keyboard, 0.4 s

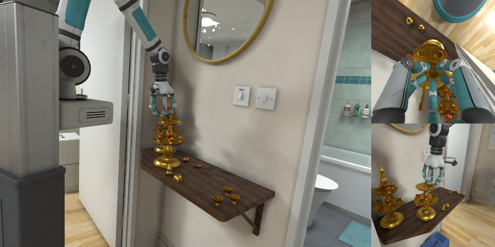R -95 126 1004, 11 99 9, -34 -4 94, 32, tips 0 -25 145, 22 -7 144, 14 19 145, -14 19 145, -22 -8 144. Base. Camera 384, 1 16 99, 100 -9 0

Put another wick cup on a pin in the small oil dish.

> d28 f24 s75 e6 j2 z7 thumb 0 -2 1 index 4 -2 1 middle 2 3 1 ring -1 2 1 little -4 -1 2
